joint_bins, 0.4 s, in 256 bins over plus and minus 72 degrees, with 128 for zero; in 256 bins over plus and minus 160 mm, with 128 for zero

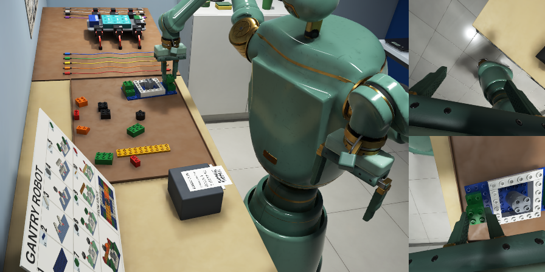R joints 56 132 -78 130 116 -62 -64, 204 -527 878, 0 1 -100, 98 -19 0, 31. L joints 155 79 -115 127 163 -134 103, 360 355 1058, 0 0 -100, 9 -100 0, 110. Torso joints 240. Base. Camera 943 635 1563, -52 -64 -57, -81 58 9

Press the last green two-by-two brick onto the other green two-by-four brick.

127 126 126 128 124 130 129 0 128 128 128 128 128 128 128 255 128 128 128 128
